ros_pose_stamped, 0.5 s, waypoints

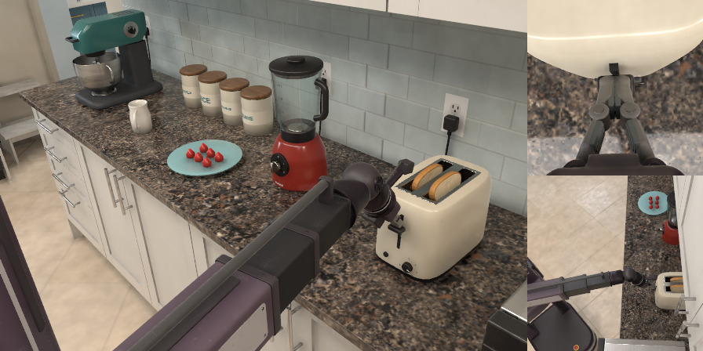R 491 661 152, 44 45 -78, 70 -71 -1, 0. Camera 311 -217 783, -9 86 -50, 100 7 -6
pose: {position: {x: 0.4906, y: 0.6606, z: 0.1525}, orientation: {x: -0.873, y: -0.356, z: -0.308, w: 0.129}}
gripper: {position: 0.0000}

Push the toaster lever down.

pose: {position: {x: 0.4904, y: 0.6608, z: 0.1057}, orientation: {x: -0.869, y: -0.354, z: -0.319, w: 0.134}}
